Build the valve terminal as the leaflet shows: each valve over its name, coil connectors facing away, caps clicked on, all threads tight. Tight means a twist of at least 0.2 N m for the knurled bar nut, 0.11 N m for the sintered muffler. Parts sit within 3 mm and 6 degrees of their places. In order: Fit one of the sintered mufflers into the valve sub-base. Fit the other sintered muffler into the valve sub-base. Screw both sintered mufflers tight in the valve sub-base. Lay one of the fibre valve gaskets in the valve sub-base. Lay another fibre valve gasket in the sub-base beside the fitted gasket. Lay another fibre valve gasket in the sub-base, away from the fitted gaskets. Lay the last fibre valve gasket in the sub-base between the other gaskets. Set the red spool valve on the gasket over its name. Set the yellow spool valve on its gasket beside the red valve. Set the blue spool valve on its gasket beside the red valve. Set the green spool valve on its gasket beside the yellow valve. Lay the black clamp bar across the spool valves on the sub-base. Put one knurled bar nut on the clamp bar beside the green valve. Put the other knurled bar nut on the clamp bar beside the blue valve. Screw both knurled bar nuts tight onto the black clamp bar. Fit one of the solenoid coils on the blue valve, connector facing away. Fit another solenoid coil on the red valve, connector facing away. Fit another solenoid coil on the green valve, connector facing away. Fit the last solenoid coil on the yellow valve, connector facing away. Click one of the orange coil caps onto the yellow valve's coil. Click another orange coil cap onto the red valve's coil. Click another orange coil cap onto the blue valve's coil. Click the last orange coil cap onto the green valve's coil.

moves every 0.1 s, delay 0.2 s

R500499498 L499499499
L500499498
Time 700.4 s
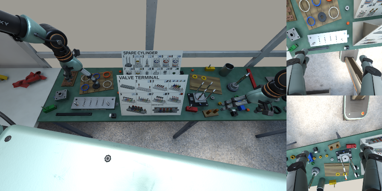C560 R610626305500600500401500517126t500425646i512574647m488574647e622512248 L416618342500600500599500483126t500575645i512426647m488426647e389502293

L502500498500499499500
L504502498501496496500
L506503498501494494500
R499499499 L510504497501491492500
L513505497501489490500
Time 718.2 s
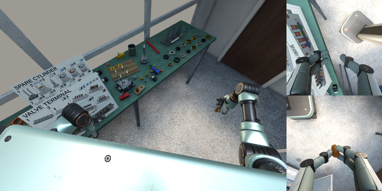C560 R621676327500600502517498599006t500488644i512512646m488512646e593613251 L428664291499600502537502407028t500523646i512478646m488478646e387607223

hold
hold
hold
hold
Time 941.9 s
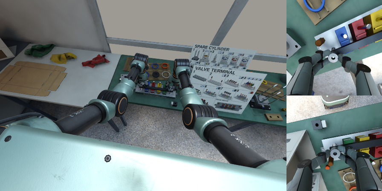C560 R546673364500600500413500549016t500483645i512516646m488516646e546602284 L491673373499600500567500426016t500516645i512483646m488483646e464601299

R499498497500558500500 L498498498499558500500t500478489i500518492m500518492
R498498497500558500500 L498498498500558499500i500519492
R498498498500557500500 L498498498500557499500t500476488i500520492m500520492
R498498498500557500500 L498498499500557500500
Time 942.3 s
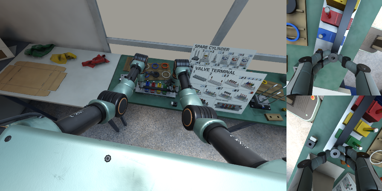C560 R546673363500600500481500598016t500483645i512516646m488516646e545602284 L491673373499600500487500401015t500516645i512484646m488484646e464602298

R498498498500558500500t500519491i500484494m500483493 L498498499500558500500
R498498499500557500500t500518492i500485494m500484493 L499498499500557500500
R498498499500557500500t500521490i500482493m500481492 L499498499500557500500
R498498499501557500500t500520491i500483494m500482493 L499498500500558500500
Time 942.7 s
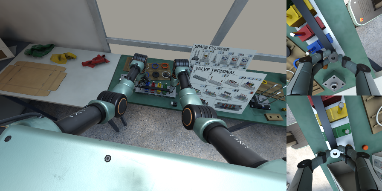C560 R545673364500600500560500580016t500484645i512516646m488516646e545602284 L490673373500600500418500443015t500516645i512484646m488484646e463602299

R499498499501558500500t500522489i500481493m500480492 L499498500500558500500
R499498500500558500500t500523488i500480492m500479491 L500498500500558500500
R499498500500556500500 L500498500500556500500
R499498500500557500500 L500498500500557500500
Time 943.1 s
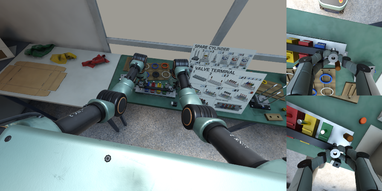C560 R545673364500600500600500507015t500484645i512516646m488516646e545601285 L490673374500600500403500525015t500516645i512484646m488484646e463601300

R500498500501557500500t500521490i500482493m500481492 L501498499500557500500t500478489i500518493m500517493
R500498500501557501500t500510496i500492497m500491497 L501498499500557500500t500490496i500508497m500508497
R500498499501557501500t500499500i500501500m500501500 L501498499500557500500t500501500i500499500m500499500
R500498499500544500500t500498500i500501500m500502500 L501498499500543500500t500502500i500498500m500498500
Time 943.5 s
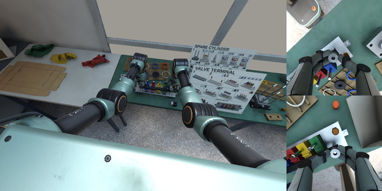C560 R545673365500600500572500431015t500484644i512516647m488516646e545601285 L490673374500600499454500589015t500516645i512484646m488484646e463600301

R500498499500521500500t500497500i500502500m500502500 L500499498500521500500t500503500i500498500m500497500
Rt500497500i500503500m500503500 L500499498t500503500i500497500m500497500
Rt500495500i500506499m500505499 L499499498t500505500i500495500m500494500
Ri500506500m500504500 Lt500505500m500496500
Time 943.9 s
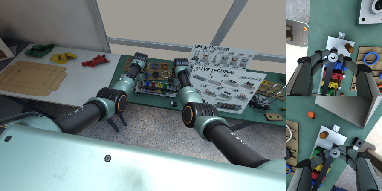C560 R545673365500600500530500405021t500481645i512519647m488520647e546601286 L491673375499600499502501600022t500519645i512480647m488481647e464600301

R500499498t500497501i500504500 Lm500497500
Ri500501500 Li500499500
Rt500499500 L499499497
Rt500499500
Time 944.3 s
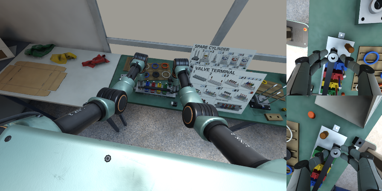C560 R545673365500600500530500405031t500476645i512524647m488524647e546601286 L491673375499600499502501600031t500524645i512476647m488476647e464600301

L499499498
hold
hold
R499499498500477500500 L499498498501477500500
R499499498500453500500 L498498498501453500500
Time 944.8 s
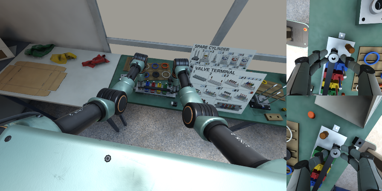C560 R545673365500600500530500405032t500475645i512524647m488524647e546601286 L490673374499600499502501600032t500525645i512476647m488476647e464600301

R499498497500444500500 L498499498500444500500
R499498497500443500500 L498499497500443500500
R499499497500443500500 L499498497500443500500
R499499497500443500500 L500499497500443500500
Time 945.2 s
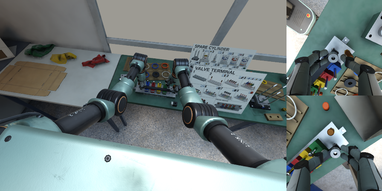C560 R545673365500600500582500443032t500475645i512524647m488524647e546601285 L490673374500600500440500580032t500525645i512476647m488476647e463601300

R500499497500443500500 L499499498500443500500
R500498497500443500500 L499499497501443500500
R501498497500444500500 L500498497501443500500
R501499497501443500500 L501498497500443500500
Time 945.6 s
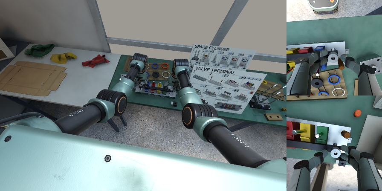C560 R545673364500600500597500523032t500475645i512524647m488524647e545602285 L490673374500600500400500509032t500525645i512476647m488476647e463602299

R501499498501443500500 L500498497500444500500
R501499498500443500500 L500499497500443500500
R501498498500443500500 L501499498500443500500
R501498499500443500500 L501498499500443500500
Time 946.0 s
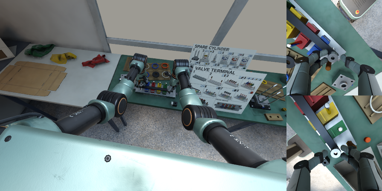C560 R545673364500600500547500588032t500475645i512524647m488524647e545602284 L490673373500600500427500431032t500525645i512476647m488476647e463602299

R501499499500442500500 L501498498500442500500
R501499499500443500500 L501499498500443500500
R501498499500442500500 L501499499500442501500
R501498499501444500500 L501498499501444501500
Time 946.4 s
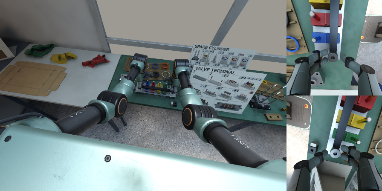C560 R546673364500600500464500593032t500475645i512524647m488524647e546602284 L491673373500600499504499400032t500525645i512476647m488476647e464602299

R501499499501443500500 L500499499501443500500
R501499499500443499500 L500499499500443500500
R500498500500442499500t500504500i500496500m500496500 L500499500500442500500t500497500i500505500m500504500
R499498501500443500500t500505500i500495500m500495500 L500499500501443500500t500496500m500505500
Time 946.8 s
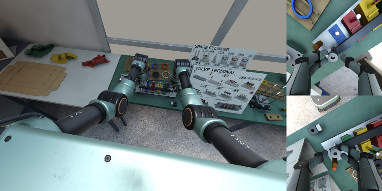C560 R546673364500600500407500536032t500475645i512524647m488524647e546602285 L491673373500600500577500436032t500525645i512476647m488476647e464601299

R499499500500443500500t500505500m500495500 L499499499500443500500i500505500m500505500
R499499499500442500500t500505500i500495500m500495500 L499498499500442500500t500496501i500505500m500505500
R499499499500445500500t500505500i500495500m500495500 L499498500500445500500t500496501i500505500m500505500
R500498499500481500500t500505500i500498500m500495500 L500499499500481500500t500496500i500506500m500505500
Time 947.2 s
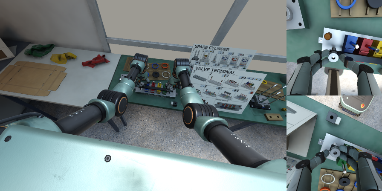C560 R546673365500600500411500454022t500480645i512520647m488519647e546601285 L491673374500600500599500516023t500521645i512481647m488481647e464601300

R501499497500525500500t500507497i500494498m500495498 L500499498500525500500t500497499i500502499m500502499
R501499497500550500500t500514494i500488496m500490496 L501499497500551500500t500487494i500509496m500509496
R501499497500557500500t500518491i500485494m500486494 L500499496500557500500t500480491i500515494m500514494
R500498496500558500500t500517492 L500498496500558500500
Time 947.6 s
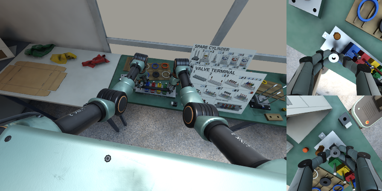C560 R546673365500600500414500448017t500483646i512518647m488516647e546601285 L491673374500600500598500522019t500519646i512483647m488483647e464600300

R500498496500558500500t500518492i500485494m500486495 L499498496500558500500
R499498496500558500500 L499498496500558500500
R499498496500556500500t500520491i500483494m500484494 L499498496500556499500t500480491i500517493m500516494
R498498496500557500500t500522489i500481492m500482493 L498498497500557499500t500477488i500520491m500519492
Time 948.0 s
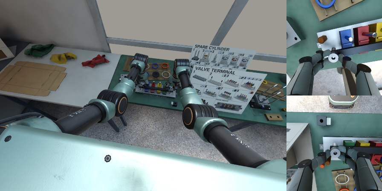C560 R546673364500600500405500531015t500484645i512517646m488515646e546602284 L491673373499600500580500440016t500517645i512484646m488484646e464601298

R498498497500557500500t500525488i500479492m500481492 L498498497500557500500t500476488i500521491m500520492
R498498497500557500500 L498498497500557500500
R497498497501557500500 L498498497499557500500t500479490i500519492m500517493
R497498498501558500500t500520490i500482493m500484494 L498498498499558500500t500476488i500521491m500519492
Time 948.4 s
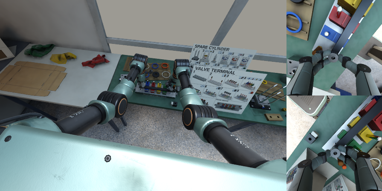C560 R546673363500600500459500591015t500484645i512517646m488515646e546602284 L490673373499600500509500400015t500516645i512484646m488485646e464602298

R497498498500557500500 L498498498500557500500
R497498499500558500500t500523489i500480492m500482493 L498498498500558499500
R497498499500557500500t500524488i500479491m500481492 L498498498499558500500
R498498500501558500500 L498498499499558500500
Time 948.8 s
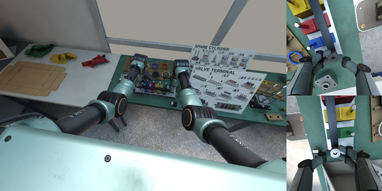C560 R545673363500600500542500591015t500484645i512517646m488515646e545602284 L490673373500600500431500427015t500516645i512484646m488484646e463602298

R498498500501557500500 L499498499500557500500
R498498501501557500500 L499498499500557500500
R499498501500558500500 L499498499500558500500
R500498501500557501500 L499498499500557500500
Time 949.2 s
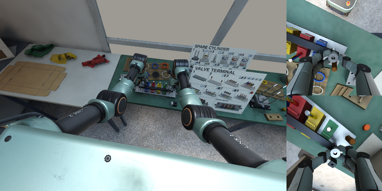C560 R545673364500600500596500528015t500484645i512517646m488515646e545602284 L490673374500600500400500504015t500516645i512484646m488484646e463601299

R500498501501557500500 L499498499500558500500
R500498501501557500500t500522489i500481492m500483493 L500498498500557500500t500479490i500519492m500518493
R501498500501557500500t500510496i500491497m500492497 L500498498500556500500t500490496i500509497m500508497
R501498500500558500500t500499500i500501500m500501500 L500498498500557501500t500501500i500499500m500499500
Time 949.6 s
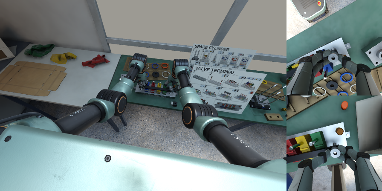C560 R545673364500600500585500447015t500484645i512517646m488515646e545601285 L490673374500600500437500578015t500516645i512484646m488484646e463601300

R501498500500543500500t500498500i500502500m500502500 L500498498500543501500t500501500i500498500m500498500
R501498499500519500500t500497500i500502500m500502500 L499498499500520500500t500502500i500497500m500497500
Rt500497500i500503500m500503500 Lt500502500i500496500m500496500
Rt500494500i500505500m500506500 Lt500505500i500494500m500494500
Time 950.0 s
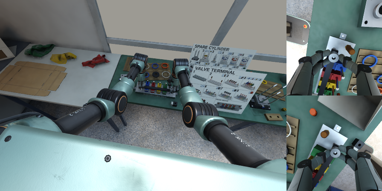C560 R545673365500600500531500405020t500482645i512519647m488518647e546600286 L491673374499600500500500600020t500519645i512482647m488482646e464600300

Ri500505500m500507500
Ri500502500m500504500
hold
L501498499t500501500
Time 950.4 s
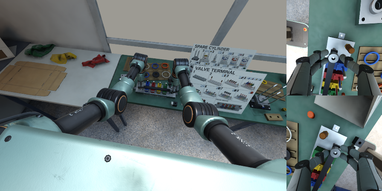C560 R545673365500600500530500405031t500476645i512524647m488524647e546600286 L490673374500600500502500600030t500524645i512477647m488477646e464600301

hold
hold
R500499498501496500500 L499499498500496500500
R499499498501476500500 L499499498500476500500
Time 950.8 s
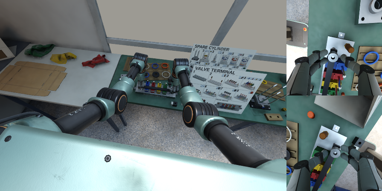C560 R545673365500600500530500405032t500475645i512524647m488524647e546600286 L491673375500600500502500600032t500525645i512476647m488476646e464600301

R498499498500455500500 L498499497500455500500
R498498498500445500500 L498499497500444500500
R499498497500442500500 L498499497500442500500
R499499496500441500500 L499498498501441500500
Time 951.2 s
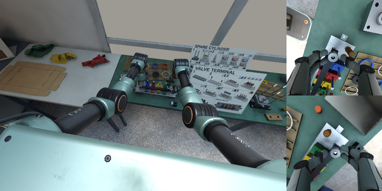C560 R545673365500600500568500426032t500475645i512524647m488524647e546601286 L490673374500600499459500591032t500525645i512476647m488476646e463600300

R500499497500443500500 L499498497501443501500
R500499497500443500500 L499498497500443500500
R501499497500442500500 L500499497500442500500
R501499497500442500500 L500499497500442500500
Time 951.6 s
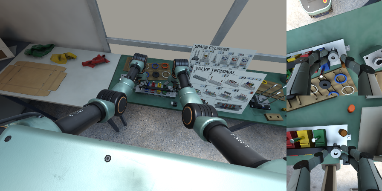C560 R545673364500600500600500503032t500475645i512524647m488524647e546601285 L490673374499600500404499529032t500525645i512476647m488476646e463601299

R501498497501441500500 L500499497500442500500
R501498497501443500500 L500498497500443500500
R501499497500443499500 L500498497500443500500
R501499498500441499500 L501499498500441500500
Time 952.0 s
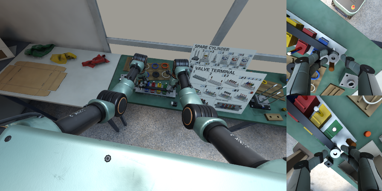C560 R545673364500600500563500578032t500475645i512524647m488524647e545603284 L490673373500600500415500447032t500525645i512476647m488476646e463602299

R501499499500442500500 L501499498500442500500
R501499499500442500500 L501498499501442501500
R501498499500443500500t500503500i500495500m500495500 L501499499501443501500t500496500i500504500m500504500
R501498499500442500500t500504500 L501499499500442500500t500495500i500505500m500505500
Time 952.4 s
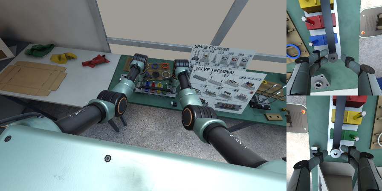C560 R546673364500600500482500598032t500475645i512524647m488524647e546602284 L491673373500600499486499401032t500525645i512476647m488476646e464602299

R501498500500442500500t500504500i500495500m500495500 L501498499500442500500t500495500i500505500
R501499500500442500500t500504500i500495500m500495500 L500498499501442500500t500495500i500505500m500505500
R500499500500451500500t500504500i500495500m500495500 L500499499501450500500t500495500i500505500m500505500
R500499498500490500500t500504501i500499500m500495500 L500499498500490500500t500495500i500502500m500505500
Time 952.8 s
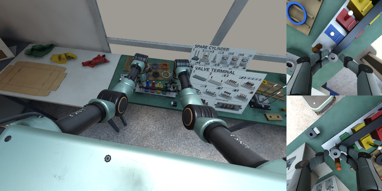C560 R546673364500600500414500550023t500479645i512519647m488519647e546602285 L491673373499600500566500425023t500520645i512481647m488480647e464601299

R500499497500532500500t500501500i500498499m500499500 L499499497500532500500t500494498i500505498m500506498
R500499496500552500500t500515493i500486494m500488495 L499499497500552500500t500478489i500517493m500517493
R499499497500556500500t500529483i500475488m500476488 L499499497500557500500t500466478i500529485m500527486
R499498497500558500500t500537475i500469484m500467482 L499498498500558500500t500463475i500533483m500530484
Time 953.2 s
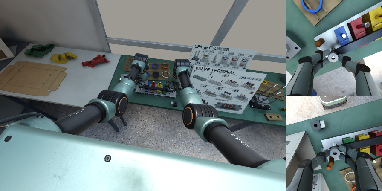C560 R546673364500600500415500553019t500482646i512518647m488517647e546602284 L491673373500600500564500423017t500517646i512482647m488483647e464601299

R498497497500557500500 L498498499500556500500
R498497498500558500500t500535477 L500497499499558499500i500533483m500527486
R500497499500556500500i500474486m500466482 L501497499499557499500m500525487
R500497499500558500500t500534478 L501497499500558500500
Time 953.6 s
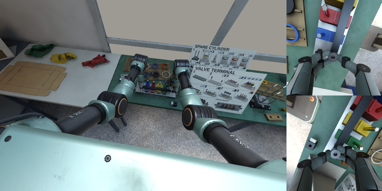C560 R546674363500600500483500599013t500485644i512513645m488517646e546602284 L490673373499600500485500401013t500515644i512482646m488487645e464602299

R500497499500557500500 L501497498500557500500
R500497499500558500500 L501497498500558500500
R500497498500557500500 L501497498500558500500
R502498496500558500500i500481491m500463480 L503497495499559500500t500467478i500538480m500517491
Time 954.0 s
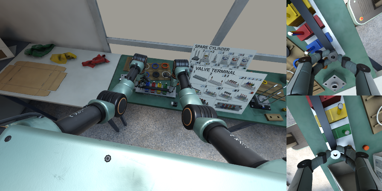C560 R545674364500600500561500579013t500485644i512512645m488518647e545602284 L490673374500600500417500444012t500514644i512481647m488490644e463601299

R503498495500554500500i500495498m500459477 L504498493499554500500t500470481i500542479m500510495
R504499492499534500500t500529482i500492496 L503499490499534501500t500472483i500544477
R503499491499514500500 L503499492500515501500
R503499493
